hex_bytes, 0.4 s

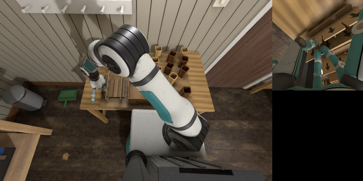R -252 777 379, 0 100 0, 100 0 -2, 14, tips 0 -15 146, 113 -37 129, 9 12 147, -9 12 147, -112 -36 129. Base. Camera 902, 0 91 42, 100 0 0

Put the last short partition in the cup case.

8038038CA8017FC807E87800800800800800800800800800800800800800800800800800800
